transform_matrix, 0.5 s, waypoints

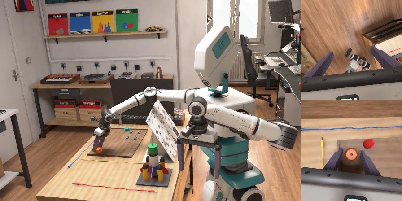R 676 -479 36, 31 -28 -91, -66 -75 1, 60. L 365 393 283, 0 0 -100, 70 -71 0, 128. Base. Camera 780 1282 890, -25 -92 -31, -96 29 -7
right matrix: 0.685 -0.660 0.307 0.676 -0.598 -0.751 -0.279 -0.479 0.415 0.008 -0.910 0.036; gripper: 0.060
left matrix: 0.714 0.700 -0.002 0.365 0.700 -0.714 -0.005 0.393 -0.005 0.002 -1.000 0.283; gripper: 0.128
base: 0.000 0.000 0.000

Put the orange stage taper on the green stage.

right matrix: 0.685 -0.659 0.309 0.677 -0.597 -0.752 -0.280 -0.480 0.417 0.007 -0.909 0.026; gripper: 0.057
